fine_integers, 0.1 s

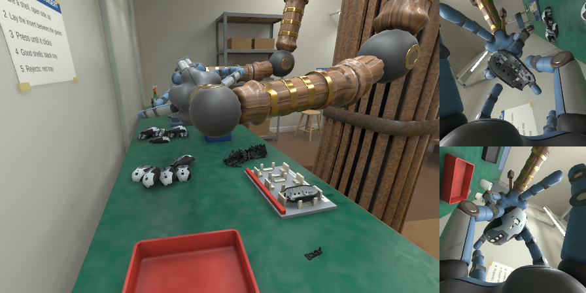R 547 -1 346, -4 99 -10, 34 11 93, 53, tips 0 -37 178, 126 0 172, 0 36 178, -130 0 171. L 573 34 336, 0 -100 0, -35 0 -94, 72, tips 0 46 179, 146 0 158, 0 -46 179, -146 0 158. Camera 651 645 401, -23 -91 -35, -97 25 -1
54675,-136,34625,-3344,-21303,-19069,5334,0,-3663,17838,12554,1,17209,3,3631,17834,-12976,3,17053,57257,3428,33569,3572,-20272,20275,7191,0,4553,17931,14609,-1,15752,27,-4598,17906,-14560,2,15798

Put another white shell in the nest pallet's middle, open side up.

54673,-133,34625,-3351,-21304,-19062,3860,0,-2908,17567,11754,1,17609,5,2547,17453,-13082,2,17009,57257,2312,33490,3601,-20278,20287,7191,0,4560,17929,14556,-1,15779,27,-4537,17899,-14497,2,15820
